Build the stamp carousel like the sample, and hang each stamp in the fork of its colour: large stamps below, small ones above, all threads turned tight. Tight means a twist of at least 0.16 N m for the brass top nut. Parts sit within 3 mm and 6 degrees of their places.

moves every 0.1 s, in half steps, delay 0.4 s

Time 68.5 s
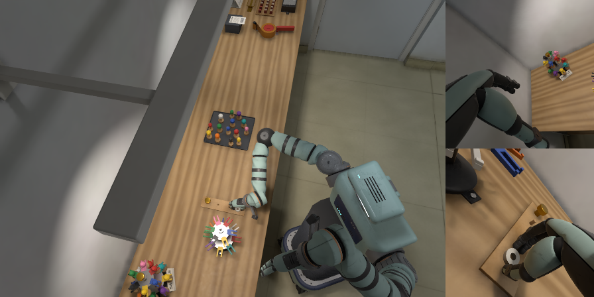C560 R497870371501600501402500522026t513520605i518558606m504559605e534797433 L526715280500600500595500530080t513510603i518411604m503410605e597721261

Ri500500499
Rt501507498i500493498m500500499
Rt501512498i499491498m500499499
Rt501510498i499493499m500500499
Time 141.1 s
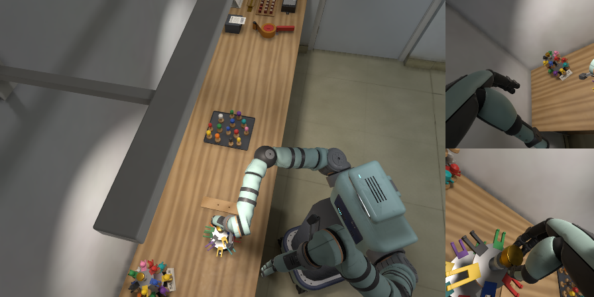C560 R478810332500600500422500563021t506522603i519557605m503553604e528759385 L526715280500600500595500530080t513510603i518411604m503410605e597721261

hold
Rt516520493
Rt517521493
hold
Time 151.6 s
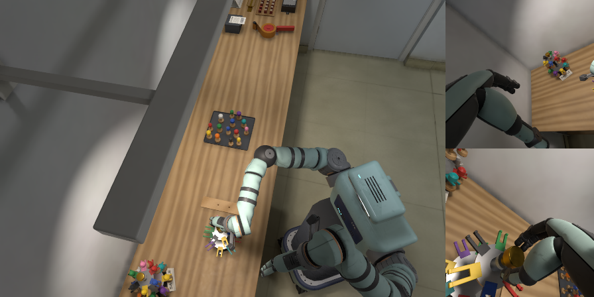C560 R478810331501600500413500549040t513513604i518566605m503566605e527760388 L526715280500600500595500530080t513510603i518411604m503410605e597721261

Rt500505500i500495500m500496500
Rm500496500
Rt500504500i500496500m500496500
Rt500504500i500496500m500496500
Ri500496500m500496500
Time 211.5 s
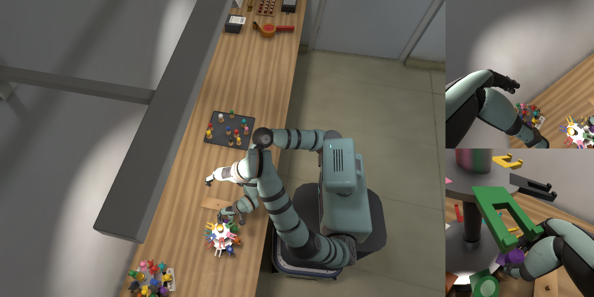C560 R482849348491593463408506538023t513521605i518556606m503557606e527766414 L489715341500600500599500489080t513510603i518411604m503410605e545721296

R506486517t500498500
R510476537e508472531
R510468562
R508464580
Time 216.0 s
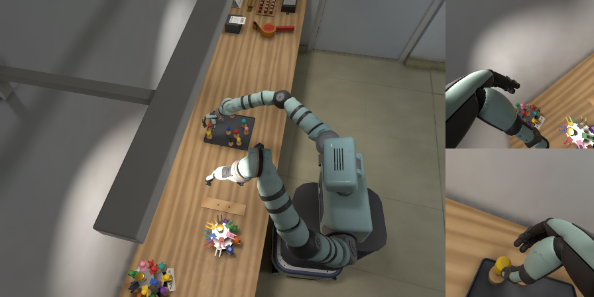C560 R459850485482593467412500548037t512515605i518564606m503564606e556784478 L489715342500600500599500489080t513510603i518411604m503410605e545721295

R503518497
hold
hold
hold
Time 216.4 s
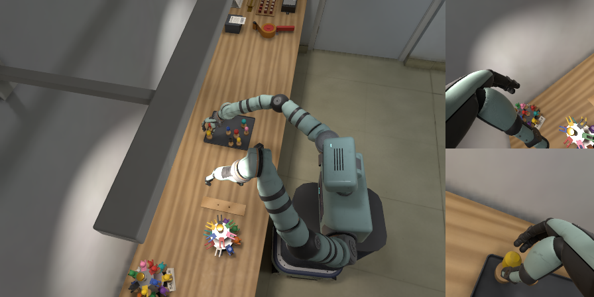C560 R457858483482593467412500548037t512515605i518564606m503564606e553788476 L489715342500600500599500489080t513510603i518411604m503410605e545721296

Rt500504500i500496500m500496500
R501496497500498500500t500506500i500494500m500494500
Ri500494500m500494500
Rt500505500i500493500m500494500
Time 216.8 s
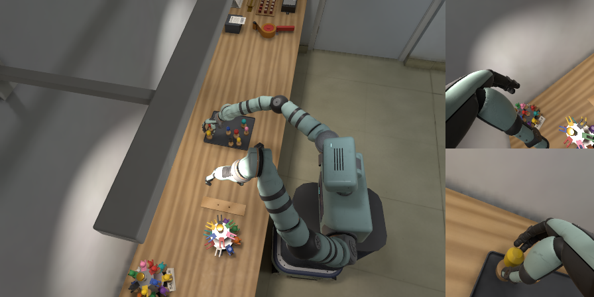C560 R457860483482593467412500548037t512515605i518564606m503564606e553790476 L489715342500600500599500489080t513510603i518411604m503410605e545721295

Rt500504500i500493500m500494500
Rt500505500i500493500m500494500
Rt500503499i500497499m500499499
R503496497t501508498i500496498m500499498
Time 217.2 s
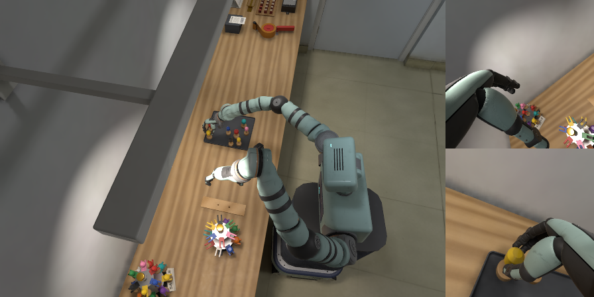C560 R457860483482593467412500548024t513520605i518557606m503558606e553791476 L489715342500600500599500489080t513510603i518411604m503410605e545721296

Rt501512496i499494497m500498498
R503492497t501512497i499493498m500497499
R504472492i499492498m500496499
R504452482502498499500
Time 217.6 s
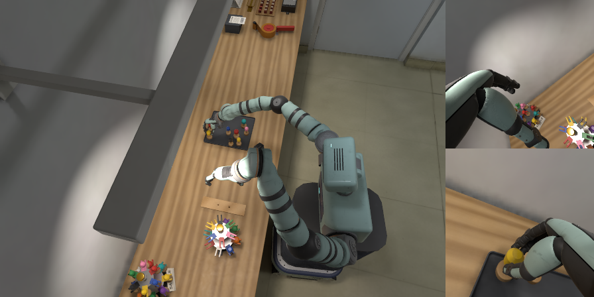C560 R457860483482593467412500548022t512520605i518554606m503555606e553791476 L489715342500600500599500489080t513510603i518411604m503410605e545721295

R505450447502492499500e499450498
R507460415500486500500e494452494
R506470401500484500500e490460489
R507480396500482500500e486466484
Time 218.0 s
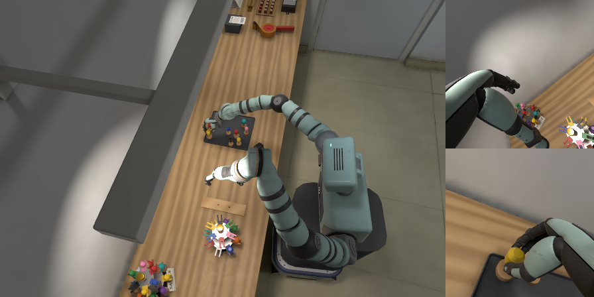C560 R457857483482593467412500547020t513522604i518555605m503556605e554789476 L489715342500600500599500489080t513510603i518411604m503410605e545721296

R508486394499480498500e483474480
R509488396499478498500e480478477
R509490396500478500500
R508490394500478500500
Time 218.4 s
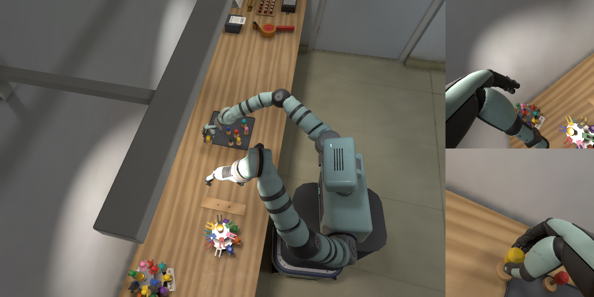C560 R458849462486593466407499537020t513522604i518554605m503555605e553776474 L489715342500600500599500489080t513510603i518411604m503410605e545721296

R508492394500478500500
R507494396498478501500
R509494396498478501500
R509494396499476498500e468500462
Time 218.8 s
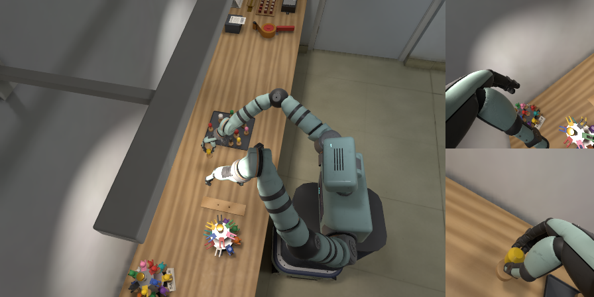C560 R460848442492593464403500523020t513522604i518554605m503555605e549771470 L489715342500600500599500489080t513510603i518411604m503410605e545721296

R508496394500476500500
R508496394500478500500
R509496396500478500500
R509496396498478501500
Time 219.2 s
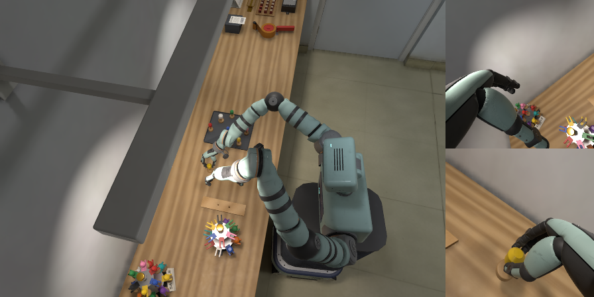C560 R461847419498593463400500506020t513522604i518554605m503555605e544770464 L489715342500600500599500489080t513510603i518411604m503410605e545721296

R510498397498478501500
R508498398500480500500e469516445
R508498398500480500500e469518441
R507498396500482500500
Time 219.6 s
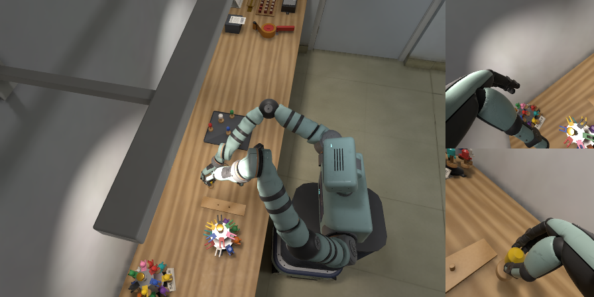C560 R463847394505593463401500486020t513522604i518554605m503555605e535771452 L489715342500600500599500489080t513510603i518411604m503410605e545721295

R508496400498484501500
R511496408498484501500
R508498425498488501500
R505498446500492500500
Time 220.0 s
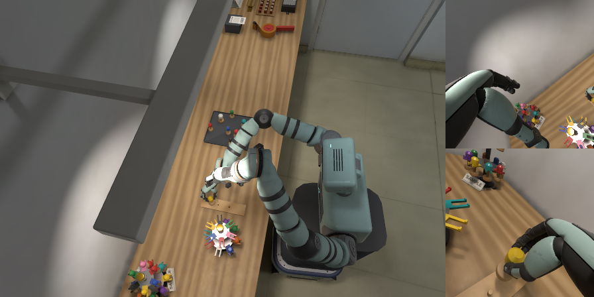C560 R464847374511593465404501473020t513522604i518554605m503555605e530773443 L489715342500600500599500489080t513510603i518411604m503410605e545721296

R505498471
hold
R503496501499500503500
hold
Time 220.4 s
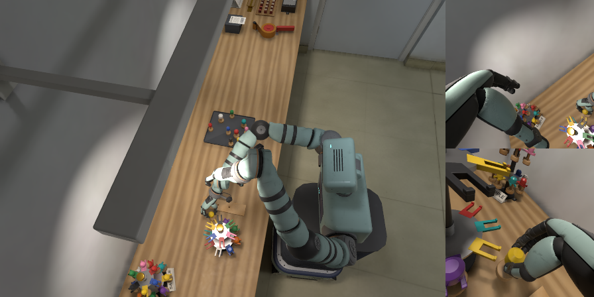C560 R465848355515593465407501463020t513522604i518554605m503555605e526778431 L489715341500600500599500489080t513510603i518411604m503410605e545721296

hold
hold
hold
R503496503
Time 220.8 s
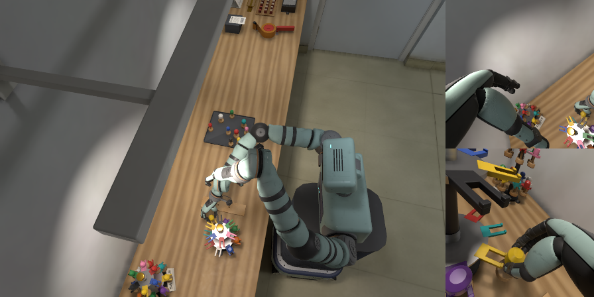C560 R465848353515593465408500462020t513522604i518554605m503555605e526779429 L489715342500600500599500489080t513510603i518411604m503410605e545721296

hold
R505498503
hold
Rt500511498
hold
R505496496501500502500
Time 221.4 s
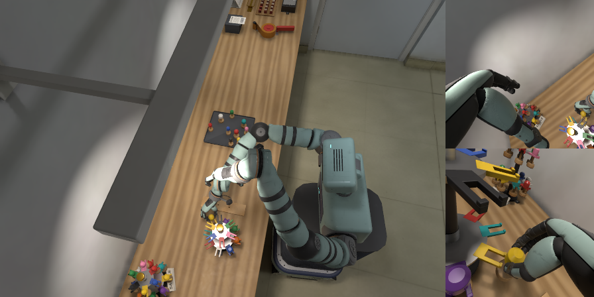C560 R465847353515593465408500462020t513522604i518554605m503555605e526779429 L489715342500600500599500489080t513510603i518411604m503410605e545721296

R507494489504500505500
R511494483504500505500e500476475
R514496480e500480475
R516496480501502502500e499488479
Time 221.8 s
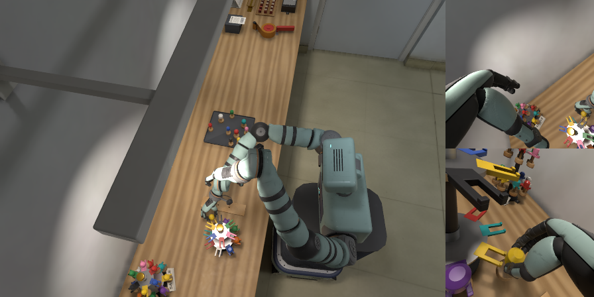C560 R465848354515593465408500462020t512522605i517554605m503555605e526779429 L489715342500600500599500489080t513510603i518411604m503410605e545721296

R519496481501506502500e501482477
R521496487500510500500e502470470
R521498493500516500500e505468471
R522498497502522499500e503482484
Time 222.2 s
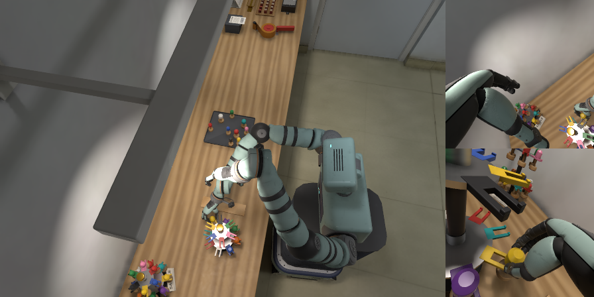C560 R467847350512594467408499462020t512522605i517554605m503555605e526774425 L489715342500600500599500489080t513510603i518411604m503410605e545721296

R523498501502526499500e500498500
R523498505500530500500e498506507
R523496507498534501500e499502504
R523496505498534501500e501500502
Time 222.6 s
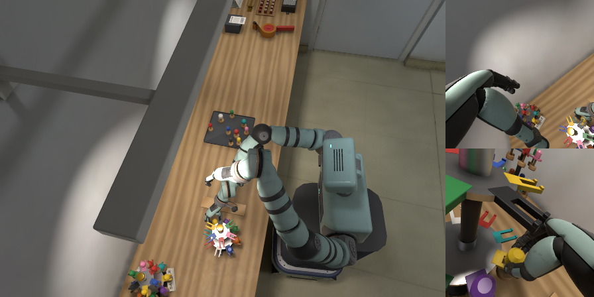C560 R470847347509594466405498469020t512522605i517554605m503555605e527768419 L489715342500600500599500489080t513510603i518411604m503410605e545721296

R522496503500532500500
R523496501500532500500
R523498501500532500500
R523500501500532500500
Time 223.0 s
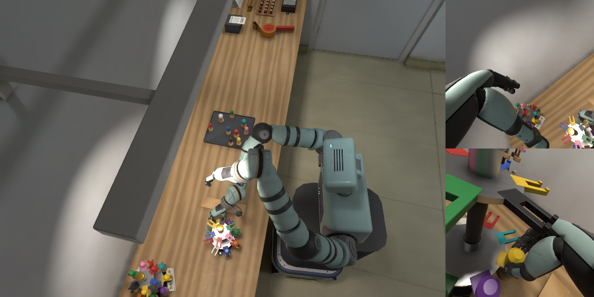C560 R474847348501594466400498491020t512522605i518554605m503555605e527767420 L489715342500600500599500489080t513510603i518411604m503410605e545721296

R523504499500532500500
R520506497500528500500
R514504497502520499500
R510502499502512499500
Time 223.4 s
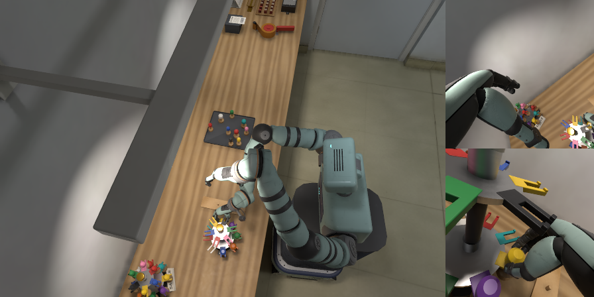C560 R479847348493594466401498516020t512522605i517554605m503555605e527766418 L489715341500600500599500489080t513510603i518411604m503410605e545721296

hold
Rt502512497
hold
hold
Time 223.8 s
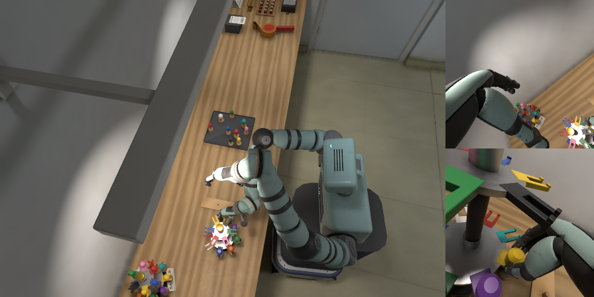C560 R482849348486594468406498535020t512522605i517554605m503555605e527766412 L489715341500600500599500489080t513510603i518411604m503410605e545721296

Rt501506499i500496499m500498500
R503498501498502501500t499500500i500499500m500499500
Rt500499500i500501500m500501500
R503498501500500500500t500499500i500502500m500502500
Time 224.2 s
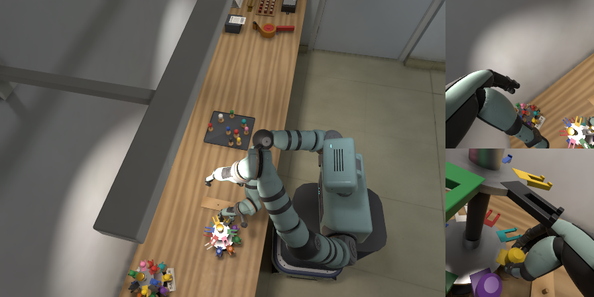C560 R482849348485594469407498537020t512522605i518554605m503555605e527766411 L489715341500600500599500489080t513510603i518411604m503410605e545721296

Rt500498500i500502500m500503500
Rt500497500i500503500m500503500
Rt500494500i500508500m500507500
R503494503t501495500
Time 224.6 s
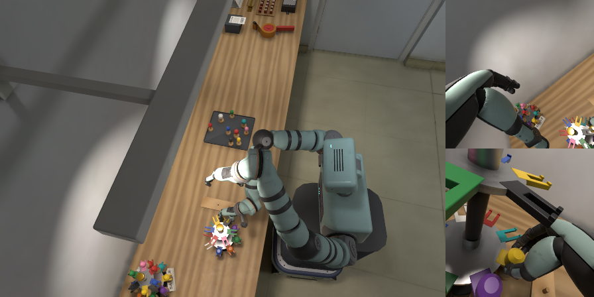C560 R482849348485594468408498538023t512520605i518555606m503556605e527766411 L489715341500600500599500489080t513510603i518411604m503410605e545721296

R506484517t501497500m501504500e503486509
R510474537500498500500
R516466564500496500500
R519462587500494500500
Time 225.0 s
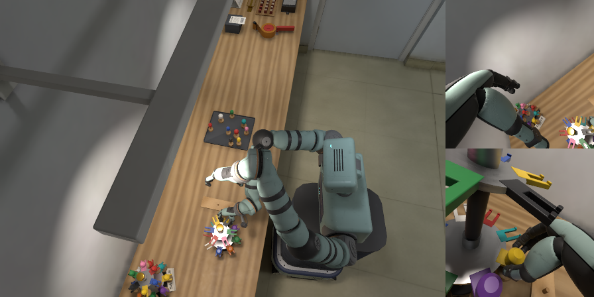C560 R482849348485594469408498538030t512517605i518560606m503560606e527766411 L489715341500600500599500489080t513510603i518411604m503410605e545721296

R520466597500494500500
R520472601499494498500e533472597
R520476603499494498500i500499500e541478602
R521478605500492500500e550484603
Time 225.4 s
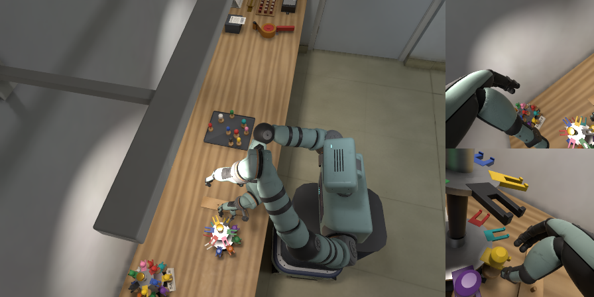C560 R484845356485594468407498537037t512514605i518565606m504564606e529761419 L489715341500600500599500489080t513510603i518411604m503410605e545721296

R521484605500492500500
R520486603499492498500
R520488603499492498500
R520490603500492500500e575500578
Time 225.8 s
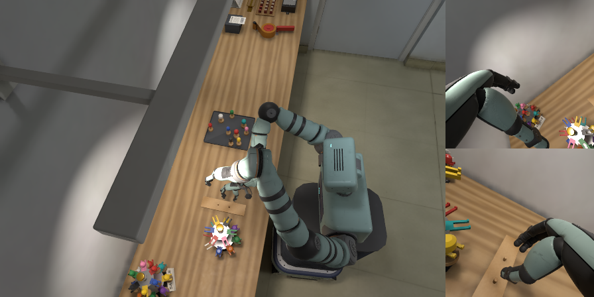C560 R488839377487593467405498532037t512514605i518565606m504564606e536755441 L489715342500600500599500489080t513510603i518411604m503410605e545721296

R520492603500492500500e579508572
R520494603501490497500e586520572
R518498604499490498500e584528562
R518500604500492500500e583532552
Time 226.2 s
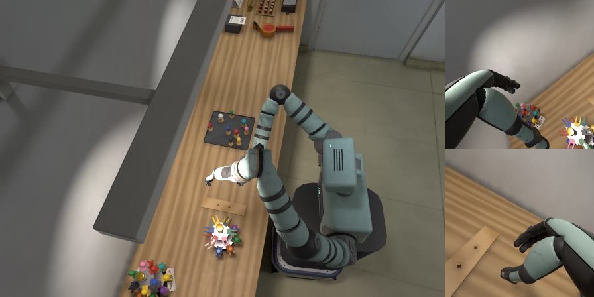C560 R492836401490593465403499526037t513514605i518564606m504564606e550754463 L489715342500600500599500489080t513510603i518411604m503410605e545721296

R518502602502492499500e577528541
R518502602500490500500e569524529
R520504601500490500500e560520522
R520508601502490499500e549514515
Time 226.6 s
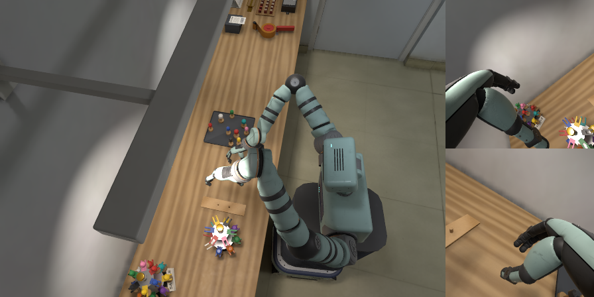C560 R496835424493593464402500519037t513514605i518564606m504564606e570758479 L489715342500600500599500489080t513510603i518411604m503410605e545721296

R520510601502490499500
R519514599500490500500
R519516599500490500500
R518516595500492500500
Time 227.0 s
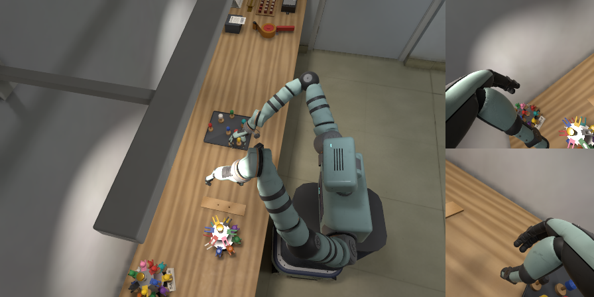C560 R500836447495593463401500513037t513514605i518564606m504564606e586763487 L489715342500600500599500489080t513510603i518411604m503410605e545721296

R515514575500494500500
R512512553501494502500
R508510544
R508510544502496499500
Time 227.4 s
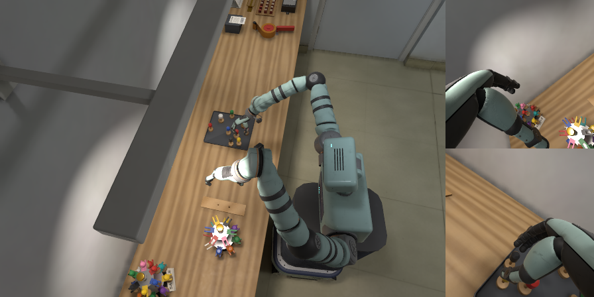C560 R504840470498593462400500506037t513514605i518564606m504564606e594767489 L489715342500600500599500489080t513510603i518411604m503410605e545721296

R508512544
R508514544500496500500
R511516545
R512516547500498500500
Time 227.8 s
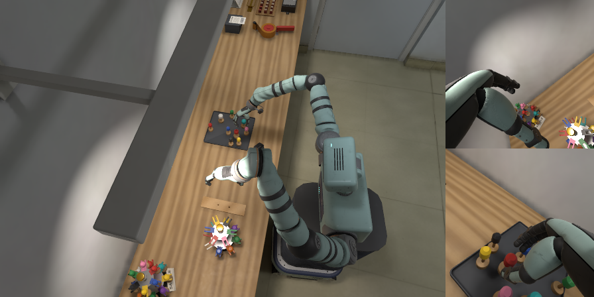C560 R506844485499592462400499502037t513514605i518564606m504564606e593769490 L489715342500600500599500489080t513510603i518411604m503410605e545721296

R511514545500498500500
R510514541500498500500
R506508525
hold
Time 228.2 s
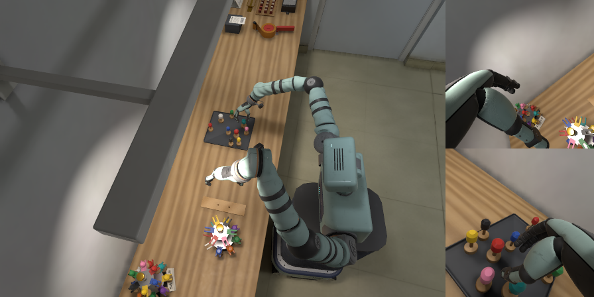C560 R508847495500593462400500499037t513514605i518564606m504564606e594778491 L489715342500600500599500489080t513510603i518411604m503410605e545721296

hold
hold
hold
hold
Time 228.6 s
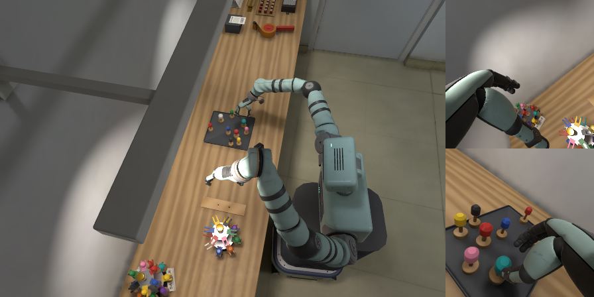C560 R509851504501592462400500497037t513514605i518564606m504564606e593786492 L489715342500600500599500489080t513510603i518411604m503410605e545721296

R501496496
hold
hold
hold
R504514488e503520501
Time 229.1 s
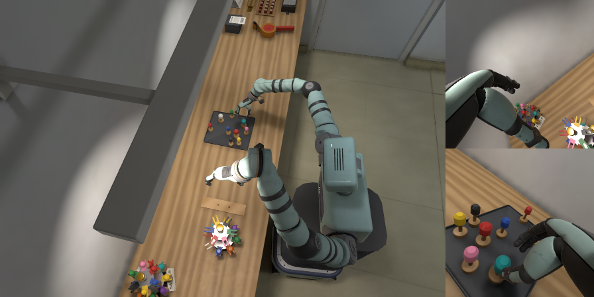C560 R509851504501592462400500497037t513514605i518564606m504564606e593785492 L489715342500600500599500489080t513510603i518411604m503410605e545721296

R506532479503500501500e505528503
R504536486e503532501
R502532493e498538501
R501520497e496524499
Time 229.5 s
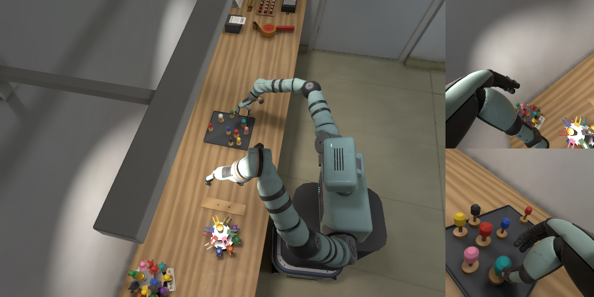C560 R509851503501593462400500497037t513514605i518564606m504564606e593785492 L489715342500600500599500489080t513510603i518411604m503410605e545721296

R502502499e494506500
Re496502499
hold
hold
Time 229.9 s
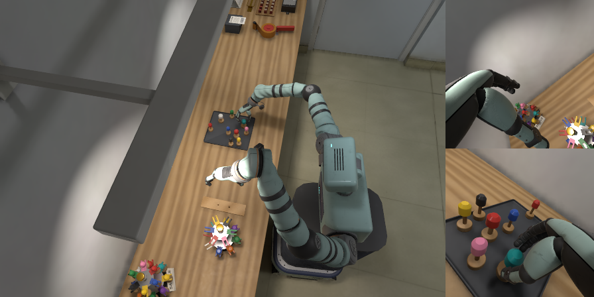C560 R509860501501593463400500497037t513514605i518564606m504564606e594792492 L489715342500600500599500489080t513510603i518411604m503410605e545721296

hold
hold
Rt500506500i500494500m500494500
R501494497500498500500
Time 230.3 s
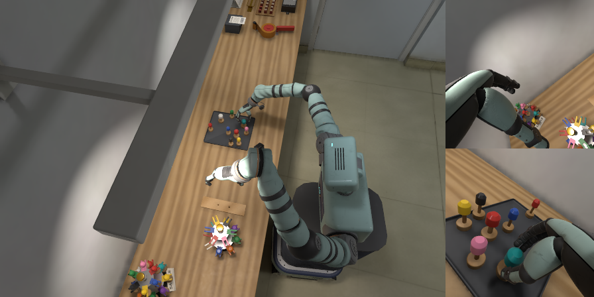C560 R510860501501593463400500497037t513514605i518564606m504564606e594792492 L489715342500600500599500489080t513510603i518411604m503410605e545721295

Rt500506500i500493500m500494500e502514499
R503496497t500505500i500493500m500494500
Rt500506500i500493500m500494500
Rt500501500m500497500
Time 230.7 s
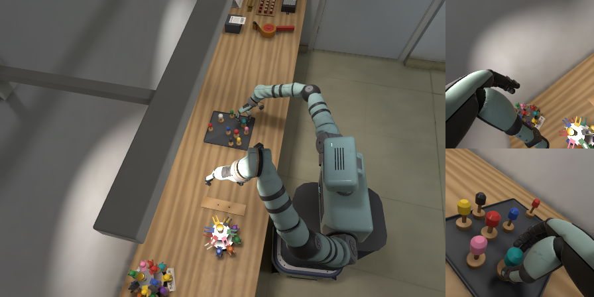C560 R509860501501593463400500497032t513517605i518561606m504561606e594792492 L489715342500600500599500489080t513510603i518411604m503410605e545721295

Rt500505499i500496499m500499499
Rt501510497i500495498m500498498
Rt501514496i499493497m500497498
R501492497
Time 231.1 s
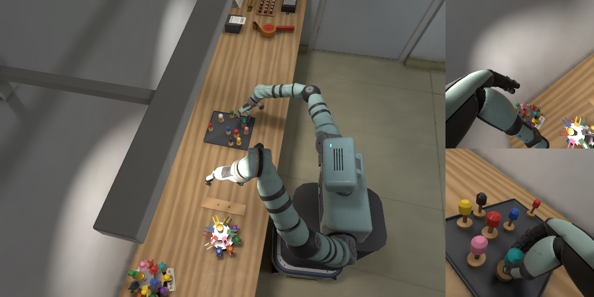C560 R509860501501593463400500497022t513520605i518554606m504555606e594794492 L489715342500600500599500489080t513510603i518411604m503410605e545721296

R501470497t501513497i499491498m500495499
R500444494t501512497e509484501
R494422481500498500500i500491497e511480501
R486410465500496500500e506480500
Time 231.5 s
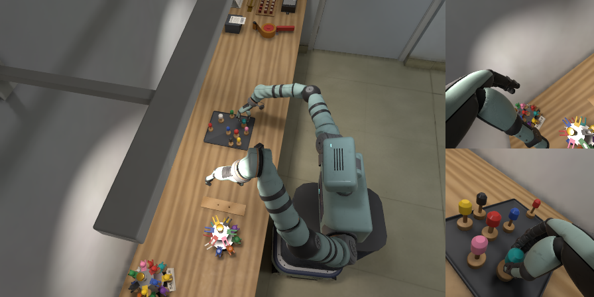C560 R510860501501593463400500497020t513522604i518554606m504556605e594794492 L489715342500600500599500489080t513510603i518411604m503410605e545721296

R474418443500494500500e497482499
R467434427500494500500
R461450416498494501500
R461464410498494501500
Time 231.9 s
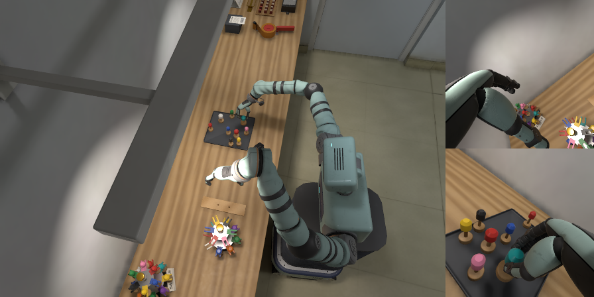C560 R508847499502593463400500496020t513522605i518553606m503555606e597789493 L489715342500600500599500489080t513510603i518411604m503410605e545721295

R462474405498492501500
R461482403500492500500
R461486403501492502500
R462492401499492503500
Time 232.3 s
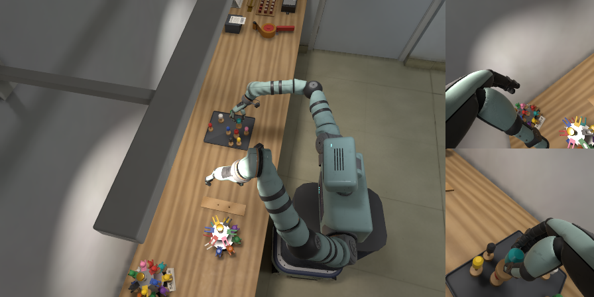C560 R500834482503593463400500491020t513522605i518553605m503555606e595785492 L489715342500600500599500489080t513510603i518411604m503410605e545721296

R462496401498492501500
R464500400500492500500
R467502402500492500500
R467502402500492500500
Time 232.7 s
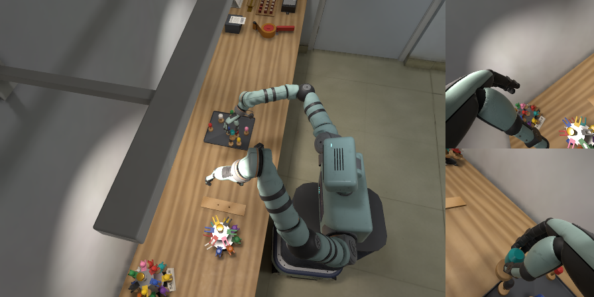C560 R490831459506593463401500484020t513522605i518553605m503555606e583790490 L489715342500600500599500489080t513510603i518411604m503410605e545721296

R468506401501492502500
R470508400499492503500
R470508400498492501500
R470510400500494500500
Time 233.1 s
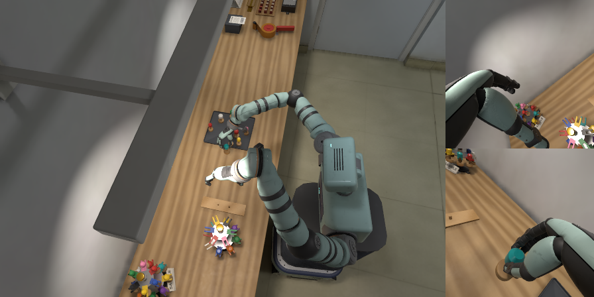C560 R483832440508593464402501479020t513522605i518553605m503555606e573794487 L489715342500600500599500489080t513510603i518411604m503410605e545721296

R474512399501494502500
R476512398501492502500
R476512398500492500500
R479512400498494501500
